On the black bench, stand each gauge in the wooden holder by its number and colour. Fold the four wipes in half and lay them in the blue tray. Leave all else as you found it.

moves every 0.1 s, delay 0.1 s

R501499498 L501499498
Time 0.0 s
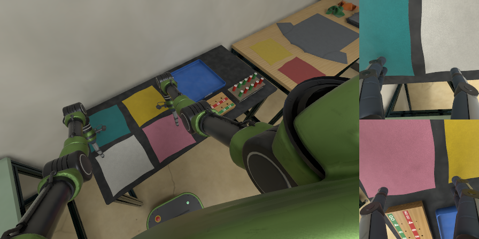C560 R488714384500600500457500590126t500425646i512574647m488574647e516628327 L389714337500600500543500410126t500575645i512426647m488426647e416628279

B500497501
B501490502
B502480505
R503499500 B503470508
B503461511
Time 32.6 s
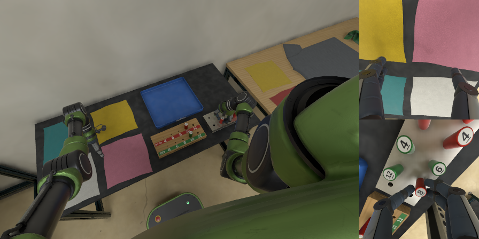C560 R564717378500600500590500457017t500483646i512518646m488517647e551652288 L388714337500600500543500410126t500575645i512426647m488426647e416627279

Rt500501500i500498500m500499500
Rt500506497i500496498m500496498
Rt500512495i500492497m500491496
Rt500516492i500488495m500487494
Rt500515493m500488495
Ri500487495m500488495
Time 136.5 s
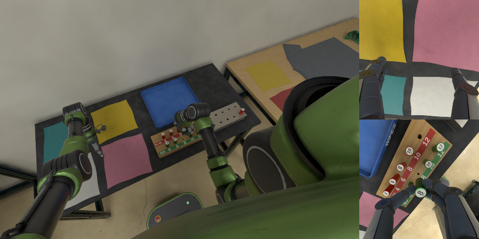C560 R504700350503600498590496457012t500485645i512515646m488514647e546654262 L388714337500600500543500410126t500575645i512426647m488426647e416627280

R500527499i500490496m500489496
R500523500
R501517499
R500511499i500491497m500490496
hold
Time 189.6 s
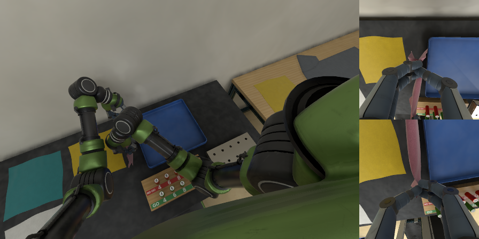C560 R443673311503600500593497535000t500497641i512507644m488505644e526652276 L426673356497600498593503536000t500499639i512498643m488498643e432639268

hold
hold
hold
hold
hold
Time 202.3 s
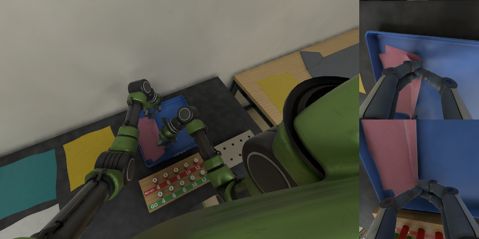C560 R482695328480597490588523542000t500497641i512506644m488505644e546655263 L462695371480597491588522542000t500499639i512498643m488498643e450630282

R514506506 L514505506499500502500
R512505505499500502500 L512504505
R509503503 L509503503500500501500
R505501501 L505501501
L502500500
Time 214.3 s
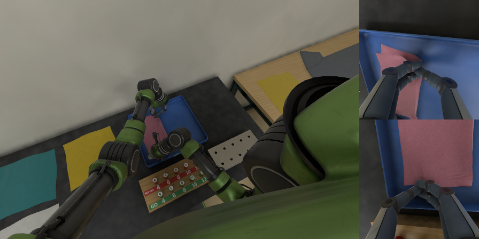C560 R472698315478597512588514546000t500497643i512502645m488503645e558652253 L468698374477597489587526542000t500499639i512498643m488498643e454625288

Rt500522486m500482490
Rt500520487
R498500498
R496500498
R494500498t500518489i500484491m500485492
R493499498t500520487i500482489m500483490
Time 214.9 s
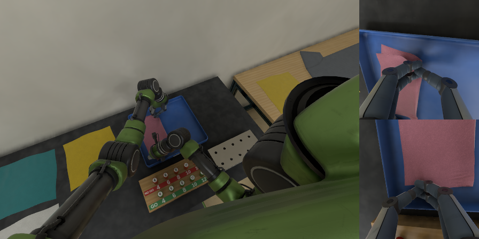C560 R471699315478597512588514545000t500501641i512499644m488501644e558652253 L468698374477597489587526542000t500499639i512498643m488498643e454625288

R493499498
R493499498
R493499498
R493499498
R493500498
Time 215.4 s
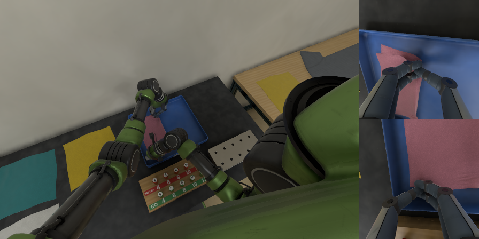C560 R468699314479597512588514545000t500501641i512499644m488501644e557653254 L468698374477597489587526542000t500499639i512498643m488498643e454625288

R493500498t500515490i500486492m500487493
R493500497t500510494i500491495m500492496
R492499497t500504498i500496498m500497499
R493499497t500498501i500501501m500502501
Rt500495502i500503501m500504501
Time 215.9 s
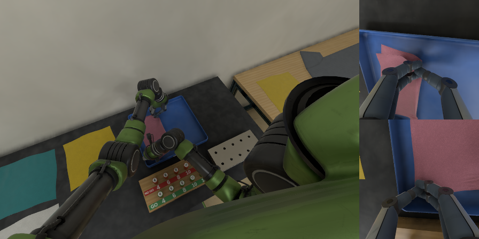C560 R465698314479597513588514545000t500499642i512501645m488502645e556653256 L468698374477597489587526542000t500499639i512498643m488498643e454625288

Rm500503501
Rt500496501m500503501
Ri500502501
hold
R500498499
R501495499
R504493500t500496501
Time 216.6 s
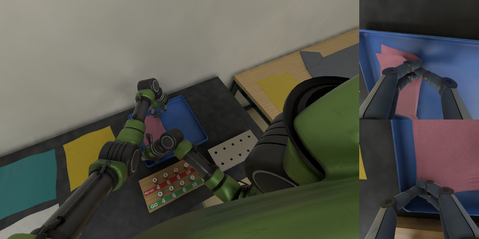C560 R464698313478597512588514546000t500497642i512502646m488504645e556653257 L468698374477597489587526542000t500499639i512498643m488498643e454625288

R510494501i500503501
R515496502
R518499503
R516500503t500508496i500494497m500493497
R512502502t500519489i500484491m500484492
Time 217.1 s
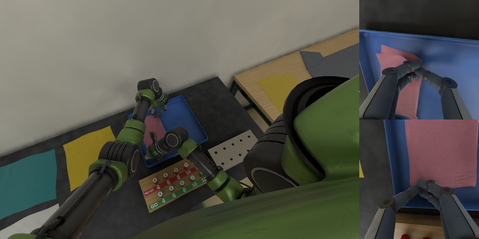C560 R470697315478597512588514545000t500493643i512505647m488506646e557653254 L468697374477597489587526542000t500499639i512498643m488498643e454625288

R508504500t500524485i500480488m500480489
R504505499t500517490i500485492m500486493
R501505499t500508496i500492496m500492496
R500505499t500501499i500497499m500497499
R499504499t500496502i500502501m500502501
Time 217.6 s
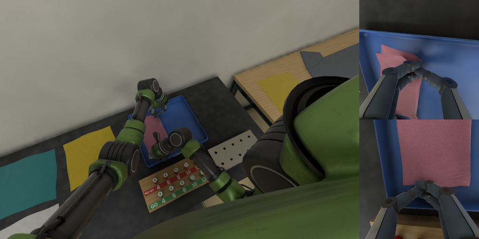C560 R472698315478597512588514545000t500500640i512501645m488501644e558652252 L468698374477597489587526542000t500499639i512498643m488498643e454625288

Rt500497502i500500501
Rt500509496i500490496m500493497
Rt500519489i500482490m500485492
Rt500520487i500480488m500483490
R500502499t500519488m500484491
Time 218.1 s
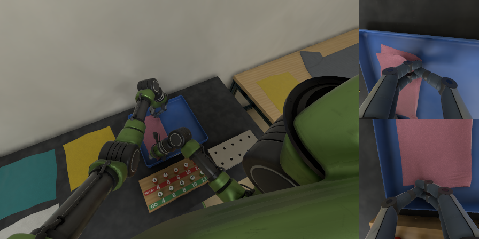C560 R472699315478597512588514546000t500501640i512500645m488501644e558652252 L468698374477597489587526542000t500499639i512498643m488498643e454625288

R499501499
R498501498t500518489
R496501498
R494501498t500518489i500481489m500484491
R494501498
R494501497t500518489
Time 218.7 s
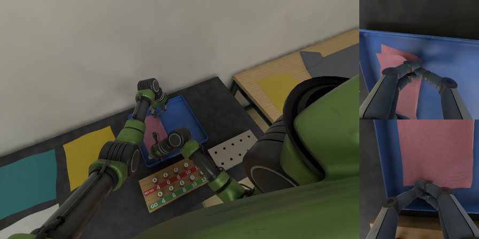C560 R471699315478597513588514546000t500502640i512500644m488500643e557652253 L468698374477597489587526542000t500499639i512498643m488498643e454625288

R494501497
R494501497
R494501497
R494501498
R494501498
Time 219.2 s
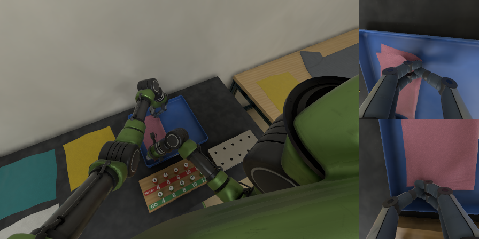C560 R469699315478597512588514546000t500502640i512500645m488500643e557653254 L468698374477597489587526542000t500499639i512498643m488498643e454625288

R494501498
R494501497
R494501497
R494501497
R494501498
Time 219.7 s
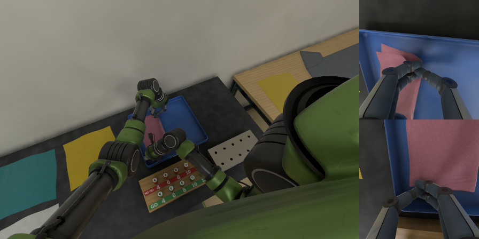C560 R467699314478597512588514546000t500502640i512500645m488500643e557653255 L468698374477597489587526542000t500499639i512498643m488498643e454625288

R495501498
hold
R498501498
hold
hold
hold
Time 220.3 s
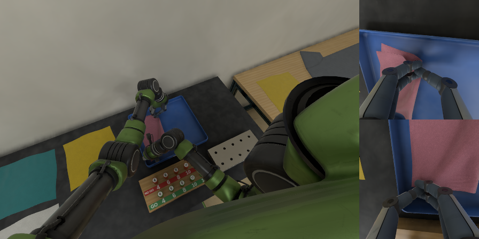C560 R465699314478597513588514546000t500502640i512500645m488500643e556653256 L468698374477597489587526542000t500499639i512498643m488498643e454625288

R498501500
R497501501
R496501503
R496501503
R496501504
R496501503
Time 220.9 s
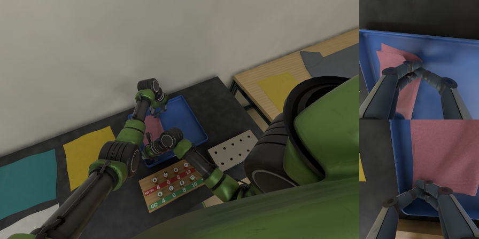C560 R464699315478597512588514546000t500502640i512500645m488500643e555653257 L468698374477597489587526542000t500499639i512498643m488498643e454625288

R497501502
hold
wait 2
R500499499 Lt500487493i500512494m500512494
R500497499 Lt500502500i500499499m500499499
R500495499 L500498499t500518505i500485503m500484503
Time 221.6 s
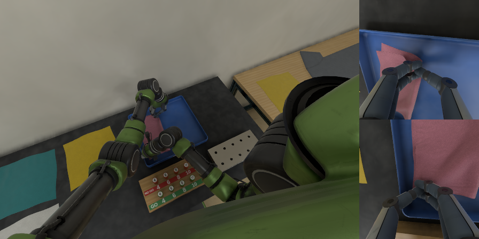C560 R463699316478597512588514546000t500502640i512500645m488500643e554654258 L468697374477597489587526542000t500500640i512498643m488498643e454625288

R500494499i500482489m500484491 L500497499t500524506i500480503m500480503
R500492500t500508495i500491494m500493496 Lt500521505m500482503
R501491501t500489502i500509500m500509501 L501497499
R502491502t500477505i500520502m500519503 L501497499
R503491503t500476505i500521502m500519502 L501496500
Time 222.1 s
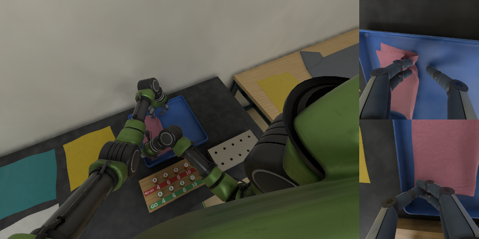C560 R464696316478597513588514546000t500499640i512503644m488504644e554654258 L468697374477597489587526542028t500523645i512478646m488478647e454625288

R503490503t500481504m500516502 L501496499
R503490504 L502495499
R504490505497500498500 L502493499
R506491507495500496500m500501500 L501489499
R507490509492500493500 L500486500
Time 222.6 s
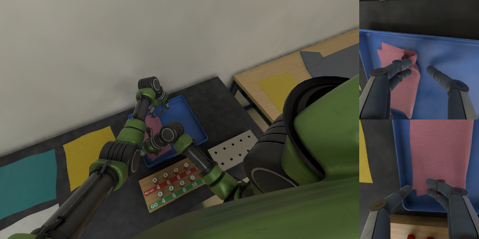C560 R465692318479597511588514545029t500476645i512522647m488523647e553654259 L469695374477597489587526542030t500524645i512477646m488477647e454625288

R508491510491500492500 L500484499
R508490510490501491500 L500483499
R508491510491501492500 L501483499
R506493506494500494500 L501488499
L500493499
